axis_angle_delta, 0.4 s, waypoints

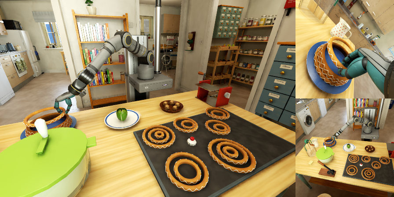R 314 -562 94, -1 -16 -99, -9 -98 16, 9, tips 13 29 103, 18 50 105, 4 52 104. Base. Camera 1024 -396 433, -84 36 -41, 39 92 -1

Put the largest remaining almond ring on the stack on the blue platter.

position: -0.2 0.1 -1.7; rotation: 1.00 0.03 0.01 1.3; gripper: 0.0; thumb: 0.2 1.5 -0.5; index: -0.1 -1.0 -0.4; middle: 0.0 -0.6 -0.3
